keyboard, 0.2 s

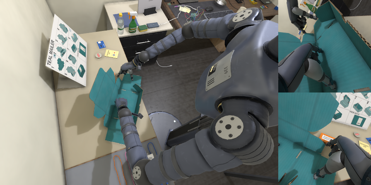R 2 881 543, -6 95 -30, -98 0 18, 66, tips 15 -8 124, 15 101 125, 6 44 74, -10 40 66, -22 39 60. L -18 914 321, -27 96 4, -7 2 -100, 73, tips 15 14 122, 15 -104 124, 6 -44 75, -10 -40 66, -21 -39 60. Base. Camera 1747, 11 90 43, 99 -12 0

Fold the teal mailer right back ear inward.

R> d2 f7 s13 q3 x1 L> x15 thumb 1 0 0
